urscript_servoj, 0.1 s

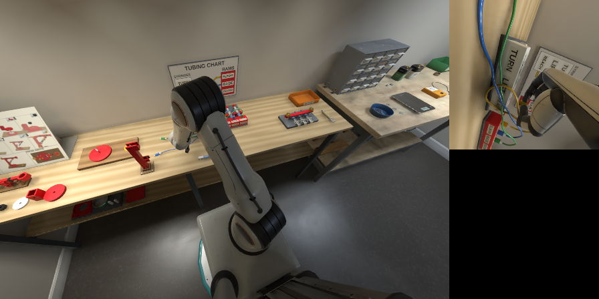R joints -18 37 113 87 -73 -87, 707 -47 942, 23 -93 -29, 97 24 0, 0, tips 23 51 154, 26 79 157, 9 64 88, -14 61 79, -31 59 72. Torso joints 532. Base. Camera 10 130 1589, 55 -22 -81, -37 -93 0
servoj([-0.3203, 0.6510, 1.9689, 1.5132, -1.2672, -1.5251])
rq_move(255)
set_thumb([0.023, 0.051, 0.154])
set_index([0.026, 0.079, 0.157])
set_middle([0.009, 0.064, 0.088])
set_ring([-0.014, 0.061, 0.079])
set_little([-0.031, 0.059, 0.072])
set_torso([0.532])
set_base([0.000, 0.000, 0.0000])

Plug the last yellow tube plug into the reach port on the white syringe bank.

servoj([-0.3165, 0.6719, 1.9690, 1.4987, -1.2810, -1.4861])
set_thumb([0.025, 0.057, 0.152])
set_index([0.027, 0.073, 0.154])
set_middle([0.009, 0.064, 0.089])
set_ring([-0.014, 0.062, 0.079])
set_base([0.000, 0.000, 0.0002])
